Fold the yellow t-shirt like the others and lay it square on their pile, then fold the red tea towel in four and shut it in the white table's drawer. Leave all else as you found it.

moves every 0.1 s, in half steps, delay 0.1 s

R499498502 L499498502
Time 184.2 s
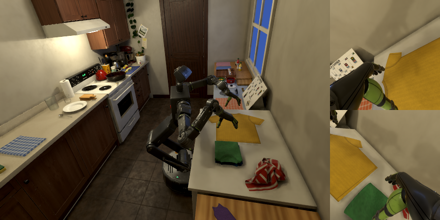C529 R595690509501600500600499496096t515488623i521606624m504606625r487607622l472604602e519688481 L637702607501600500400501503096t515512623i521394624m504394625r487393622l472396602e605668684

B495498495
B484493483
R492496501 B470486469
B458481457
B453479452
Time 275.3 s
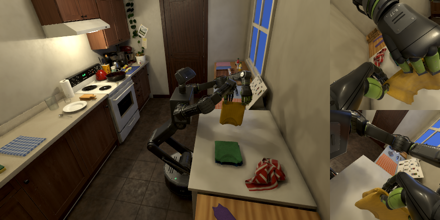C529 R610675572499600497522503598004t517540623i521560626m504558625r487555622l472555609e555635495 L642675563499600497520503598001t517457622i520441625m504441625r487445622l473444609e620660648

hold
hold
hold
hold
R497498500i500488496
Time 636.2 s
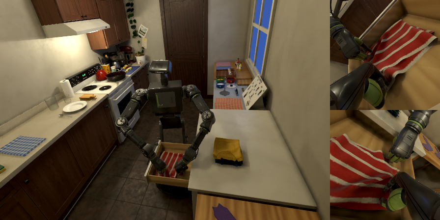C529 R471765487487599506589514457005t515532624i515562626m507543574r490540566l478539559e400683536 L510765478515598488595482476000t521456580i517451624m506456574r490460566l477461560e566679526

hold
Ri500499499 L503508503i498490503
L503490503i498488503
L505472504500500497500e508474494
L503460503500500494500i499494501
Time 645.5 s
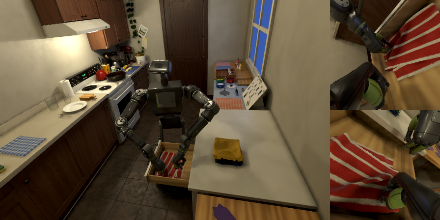C529 R471765487487599506589515457000t515537624i516556624m507543573r491541565l478539559e400682536 L508746472527592471596475513000t521456580i517454624m506456574r490460566l477461560e571656524

L498498499507472514500
L498498499507472516500
L497498500507472516500
L497498500505470515500e507500504
L497498500504470517500
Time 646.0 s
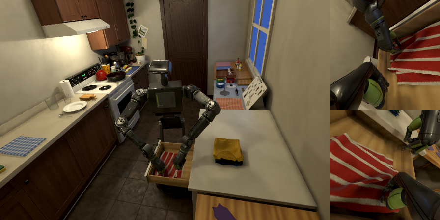C529 R471765487487599506589515457000t515537624i516556624m507543573r491541565l478539559e400682536 L508746471520597485592487537000t521456580i517454624m506456574r490460566l477461560e573658525

L497498500504472517500
L497500500503472518500
L496498502501472517500
L496498502501472517500
L496500502500474518500
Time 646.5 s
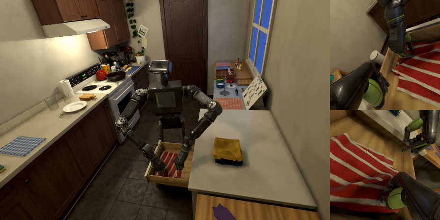C529 R471765487487599506589515457000t515537624i516556624m507543573r491541565l478539559e400682536 L506746471507599491580500560000t521456580i517454624m506456574r490460566l477461560e577659526

L496502502499474517500
L496500502497474516500
L493500502497476516500
L493500502497478516500
L493500502494478516500
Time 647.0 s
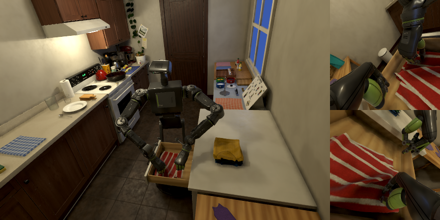C529 R471765487487599506589515457000t515537624i516556624m507543573r491541565l478539559e400682536 L505746471493599490563512577000t521456580i517454624m506456574r490460566l477461560e583669530

L493500502493478515500
L492502503494480513500
L492502503494482510500
L490502502494484510500
L490502502494484510500
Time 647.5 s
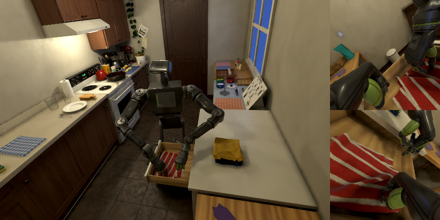C529 R471765487487599506589515457000t515537624i516556624m507543573r491541565l478539559e400682536 L502747472483597483545523586000t521456580i517454624m506456574r490460566l477461560e586682536

L489502501492486509500
L486508501491486508500
L482514500492488506500
L477524499493490505500e475534505
L474530496493490505500
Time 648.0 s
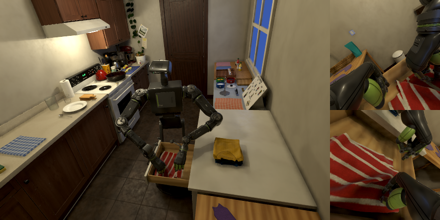C529 R471765487487599506589515457000t515537624i516556624m507543573r491541565l478539559e400682536 L498750471478594474532532589000t521456580i517454624m506456574r490460566l477461560e583692540

L473538498493490505500
L473536498493492505500
L483522499
L493506499499498502500
hold
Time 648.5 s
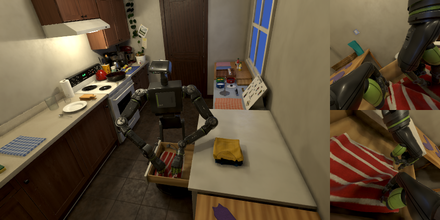C529 R471765487487599506589515457000t515537624i516556624m507543573r491541565l478539559e400682536 L492758470477592468525537589000t521456580i517454624m506456574r490460566l477461560e575702542

hold
L496508502
L493520499
L493522499
L494518500
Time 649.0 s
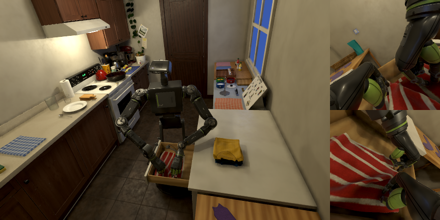C529 R471765487487599506589515457000t515537624i516556624m507543573r491541565l478539559e400682536 L491761469477592468525537590000t521456580i517454624m506456574r490460566l477461560e574704543

L496518502
L499516502
L499514502
L499512502
Li500498501
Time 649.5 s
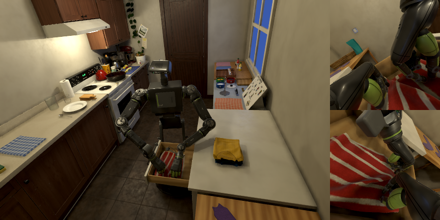C529 R471765487487599506589515457000t515537624i516556624m507543573r491541565l478539559e400682536 L491765469476592468525537589000t521456580i518454624m506456574r490460566l477461560e571706544

R499504502 L500506503
hold
Li499497501
L500506503
L506506502500500497500i499496501
L513506500500498497500
L518506497498498496500e505494497
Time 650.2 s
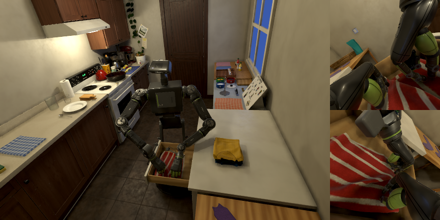C529 R471765487487599506589515457000t515537624i516556624m507543573r491541565l478539559e401682536 L491765469477592468525538589000t521456580i517453624m506456574r490460566l477461560e571707544

L521506497500498494500i499496501e505492497
L521506497i499495502e507496501
L523506498501496496500e506500502
L523506498500496494500e507498501
L521506497
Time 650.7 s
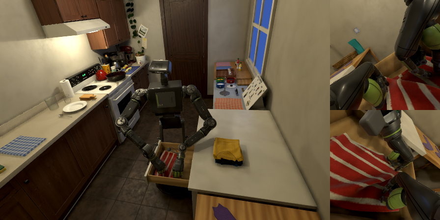C529 R471765487487599506589515457000t515537624i516556624m507543573r490541565l478539559e401682536 L495766468480592467524537590000t521456580i517450625m506456574r490460566l477461560e573705544

L520504498498498496500i500499500
L521504497i500501500
L521504497500498494500
L520502498500496494500i500502499
L518500497
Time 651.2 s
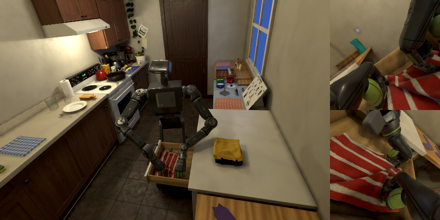C529 R471765487487599506589515457000t515537624i516556624m507543573r491541565l478539559e401682536 L500766467484593466524538589000t521456580i517450625m506456574r490460566l477461560e575705544

L517502499500498497500
L518502497498498496500i500501500
L518502497500498494500
L514502499i500501500
hold
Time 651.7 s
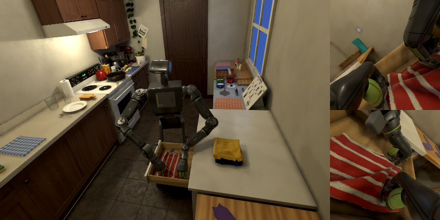C529 R471765487487599506589515457000t515537624i516556624m507543573r491541565l478539559e401682536 L503766467487593465524537590000t521456580i517452624m506456574r490460566l477461560e576704545

L504502501500498500500
hold
L504502501
L504498501
L506484502i500499500
L507468501
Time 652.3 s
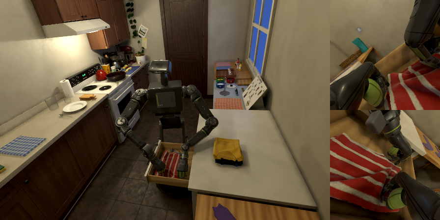C529 R471765487487599506589515457000t515537624i516556624m507543573r491541565l478539559e401682536 L504766467487593465523537590000t521456580i517453624m506456574r490460566l477461560e577704545

L504456501
L503452505e519470487
L505448510504500498500e520464486
L505444515508500497500e522464487
L508442525513500498500e523460488
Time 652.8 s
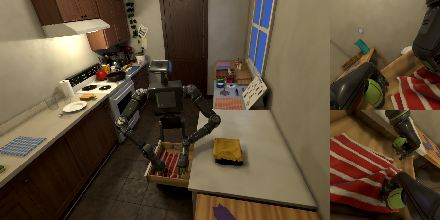C529 R471765487487599506589515457000t515537624i516555624m507543573r491541565l478539559e401682536 L505755468488593466523536590000t521456580i517452624m506456574r490460566l477461560e582698543

L508442533517500496500
L509446536518502494500
L509452539518502494500
L510458540518500494500
L509462542517500496500
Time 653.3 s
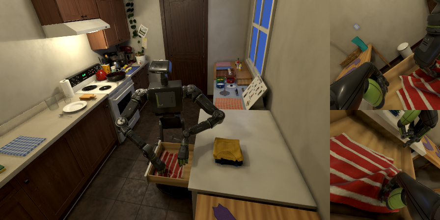C529 R471765487487599506589515457000t515537624i516555624m507543573r491541565l478539559e401682536 L508741476491597479525523594000t521456580i517452624m506456574r490460566l477461560e588687541

L509466545515500495500
L508468546515500495500e513474498
L508470549515500495500e513472498
L508474552515500495500e511476499
L509476555514500493500
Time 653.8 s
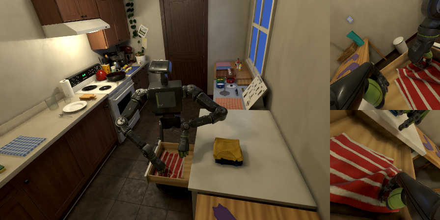C529 R471765487487599506589515457000t515537624i516555624m507543573r491541565l478539559e401682536 L511732489496600493525508596000t521456580i517452624m506456574r490460566l477461560e592680541

L512480557514500493500
L509484560514500493500
L509488557514500493500
L506492536
L501496514
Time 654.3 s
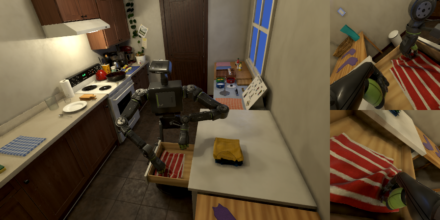C529 R471765487487599506589515457000t515537624i516555624m507543573r491541565l478539559e401682536 L514728505501600505525494597000t521456580i517452624m506456574r490460566l477461560e595677542

hold
hold
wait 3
L497498500
hold
hold
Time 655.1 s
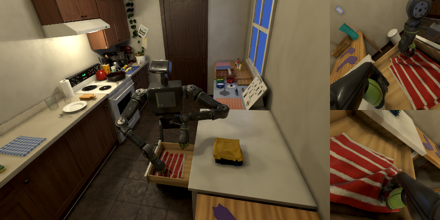C529 R471765487487599506589515457000t515537624i516555624m507543573r491541565l478539559e401682536 L514728507502600507525493597000t521456580i517452624m506456574r490460566l477461560e595677542

hold
L494512474493500502500
L487526447486500504500
L485532440483500504500e484514491
L484532442483500504500e485516493
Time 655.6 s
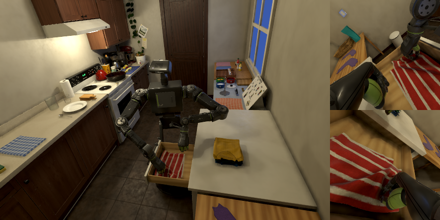C529 R471765487487599506589515457000t515537624i516555624m507543573r491541565l478539559e401682536 L512731499500600500525500597000t521456580i517452624m506456574r490460566l477461560e594679541

L486532446483500504500
L488534450483500504500
L489536457483500504500
L491536461485500505500
L493538465486500504500
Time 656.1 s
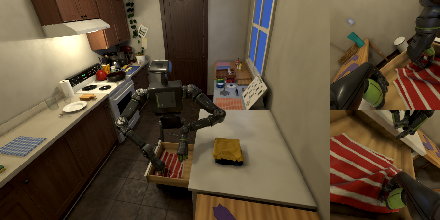C529 R471765487487599506589515457000t515537624i516555624m507543573r491541565l478539559e401682536 L509741484497599486525514596000t521456580i517452624m506456574r490460566l477461560e589685540

L493538468487500502500
L492538472487500502500
L494538474488500505500e485524503
L495540478489500504500
L497540479490500502500
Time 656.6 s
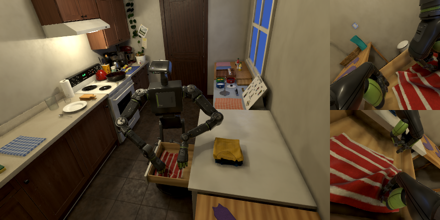C529 R471765487487599506589515457000t515537624i516555624m507543573r491541565l478539559e401682536 L507752475493597475525526593000t521456580i517452624m506456574r490460566l477461560e585692541

L497540482490500502500
L498538487490500502500
L500524494
hold
hold
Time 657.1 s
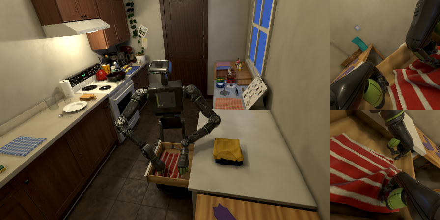C529 R471765487487599506589515457000t515537624i516555624m507543573r491541565l478539559e400682536 L507761471492595469524532592000t521456580i517452624m506456574r490460566l477461560e581699543

hold
L499504504
L499512507
L499516507
L500516506
L500516503
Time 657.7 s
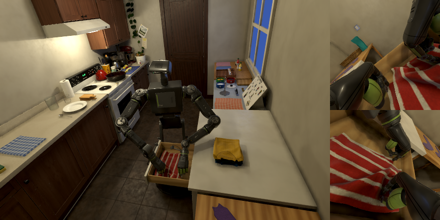C529 R471765487487599506589515457000t515537624i516555624m507543573r491541565l478539559e400682536 L506764472492595469524532592000t521456580i517452624m506456574r490460566l477461560e581700544

L497518503499500502500
L493510502500500506500e493502499
L489504501503502508500
L487504500504504511500
L486504498504504511500i500501500
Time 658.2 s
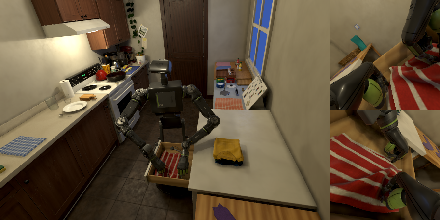C529 R471765487487599506589515457000t515537624i516556624m507543573r491541565l478539559e401682536 L505766472488594470524532592000t521456580i517452624m506456574r490460566l477461560e579701544

L487504500504504511500
L486506501504504511500
L487506500502504510500i500501500
L487504500502504510500i500499500
Li500499500
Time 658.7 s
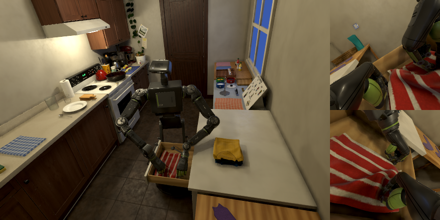C529 R471765487487599506589515457000t515537624i516556624m507543573r491541565l478539559e401682536 L501766471477593472524533591000t521456580i517454624m506456574r490460566l477461560e579702545

L495504503
hold
hold
R499494502 L500490503
R499482502 L503474503
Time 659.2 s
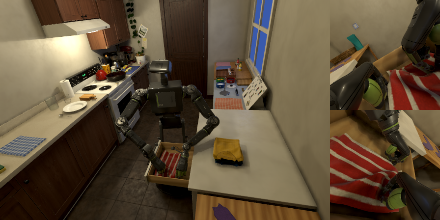C529 R471765487487599506589515457000t515537624i516556624m507543573r491541565l478539559e401682536 L500766471475593473524533591000t521456580i518455624m506456574r490460566l477461560e579702545

R500466500t500495500i499506501m500500501r500500501l501500501 L506460502501500498500
R502452501498500499500 L507452504
R503442500i500502500 L510448503501498496500e519464484
R502440501500500497500 L512446505501498493500
R500442506498498493500 L514442512505498491500
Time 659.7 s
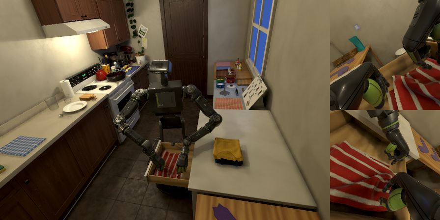C529 R471754486487599505589514457005t515532624i516562625m507544574r491541566l479539560e398677536 L502755472478594474524532592000t521456580i518455624m506456574r490460566l477461560e583696543

R495442512495498490500 L513438522508498491500
R490444518495496488500 L517434533509498489500
R488446524495494485500e458480525 L519434542510498488500e528448492
R487456528493494484500 L521436547512500489500
R485464527493496484500 L521440547512500489500
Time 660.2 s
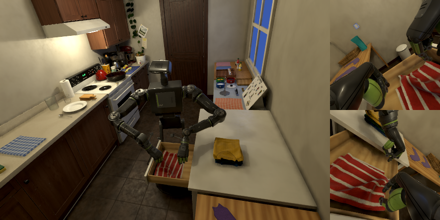C529 R469740490498600500592502460005t515532624i516561625m507543574r491541566l479539560e388671540 L508738480487597480524522594000t521456580i518455624m506456574r490460566l477461560e590685541

R481476528495496485500 L518448544511500491500
R477482527495494485500 L515452541511500493500
R473486529495494485500 L515456541511498493500i500498501
R468486531495494485500 L516456543509500492500
R465488535495494485500 L516460543509500492500
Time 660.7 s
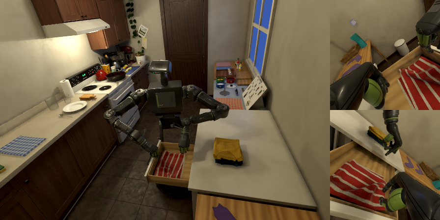C529 R463734497513599495593486465005t515532624i516561625m507543574r491541566l479539560e377671550 L512725492494599490525511596000t521456580i518454624m506456574r490460566l477461560e595675541

R459488536493496484500 L513462543510500495500i499498501
R453490539495494485500 L513464543510500495500e513472503
R451492539495494485500 L515468544508500494500e513470503
R448496540495494485500 L515472544507500495500i500499500e512482508
R451496539495494485500 L512478542507500498500e509486508
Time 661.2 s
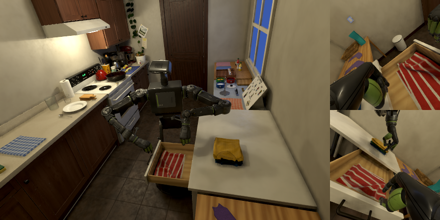C529 R452732507527596490591471470005t515532624i516561625m507543574r491541566l479539560e365673567 L517716504500600497525503597000t521456580i517453624m506456574r490460566l477461560e599668543

R469498527498496490500 L508486528e506490505
R489498509 L505494510503500500500i500498501
Li500498501
hold
hold
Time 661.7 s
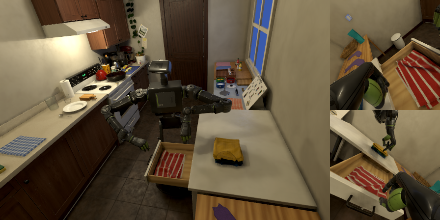C529 R446732510533594490590465473005t515532624i516561625m507543574r491541566l479539560e361674576 L518714508500600500525500597000t521456580i518453624m506456574r490460566l477461560e601666544

hold
hold
R500498503 L500496503
hold
hold
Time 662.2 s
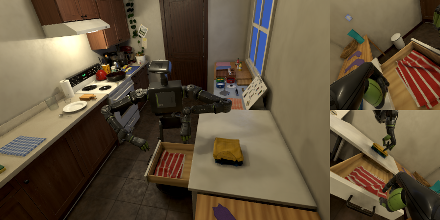C529 R446731511533594490590465473005t515532624i516561625m507543574r491541566l479539560e361673576 L518714508500600500525500597000t521456580i518453624m506456574r490460566l477461560e601666544

hold
R483506514497498495500
R464514524496496489500
R457520526495498488500
R462522523495498488500
R468524522496498489500
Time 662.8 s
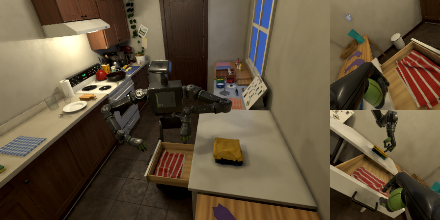C529 R440734514539591488588459475005t515532624i516561625m507543574r491541566l479539560e360674583 L518714508500600500525500597000t521456580i518453624m506456574r490460566l477461560e601666544

R473526519498498490500
R481528516498498490500
R490532512497496492500
R497536510498498493500
R501542508498498493500e512540505
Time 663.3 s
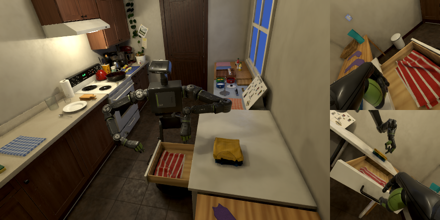C529 R434742519548587487584450478005t515532624i516561625m507543574r491541566l479539560e359678587 L518714508500600500525500597000t521456580i518453624m506456574r490460566l477461560e601666544

R501548508498498493500e519554508
R502554510498498493500e523558509
R501554508498498493500e525554508
R502552507e525552505
R502542507498500499500e523544507
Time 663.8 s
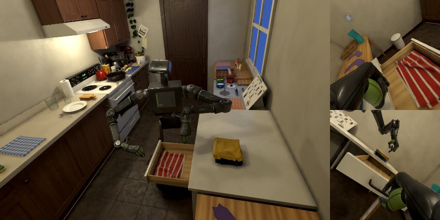C529 R434756521555582486580443480005t515532624i516561625m507544574r491541566l479539560e365691589 L518714508500600500525500597000t521456580i518453624m506456574r490460566l477461560e601666544

R503532505498500499500e520536507
R507524504e517528504
R513516500e514522502
R518508500e511518499
R521506500e511516499
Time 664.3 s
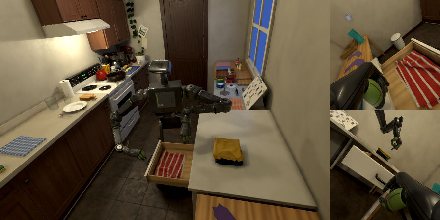C529 R436765521556581486579442480005t515532624i516561625m507544574r491541566l479539560e370701591 L518714508500600500525500597000t521456580i518453624m506456574r490460566l477461560e601666544

R521502497
R520498496500500500500
R521498497
R521498497
R520498496
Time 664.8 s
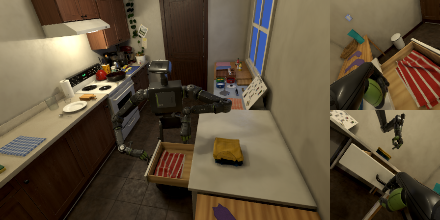C529 R441766520556582486579442480005t515532624i516561625m507543574r491541566l479539560e372704590 L518714508500600500525500597000t521456580i518453624m506456574r490460566l477461560e601666544

R522498495i499503501
R524500497
R524500497i499505501
R517500499i499505501
Ri499505501
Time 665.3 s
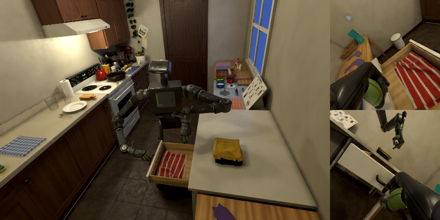C529 R446765519556581486579442481004t515532624i516559625m507543574r491541566l479539560e374705589 L518714508500600500525500597000t521456580i518453624m506456574r490460566l477461560e601666544

Ri499505501
R503498500
R506498500i499505501
R513498498i499506501
R522498495
R529498493
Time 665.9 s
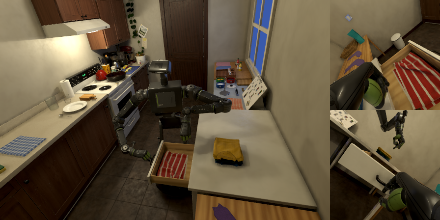C529 R448766519556581486579442481005t515532624i516561625m507544574r491541566l479539560e374706588 L518714508500600500525500597000t521456580i518453624m506456574r490460566l477461560e601666544

R532498493
R536498491
R539498491e511506481
R545500491
R549500489i499505500
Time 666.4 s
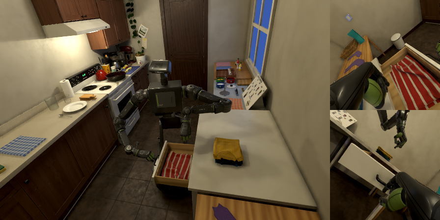C529 R456766517556581486579442481005t515532624i515561626m507544574r491541566l479539560e377708585 L518714508500600500525500597000t521456580i518453624m506456574r490460566l477461560e601666544

R554500489
R557498488
R561498487
R561500487
R563500485i498505501e529510467
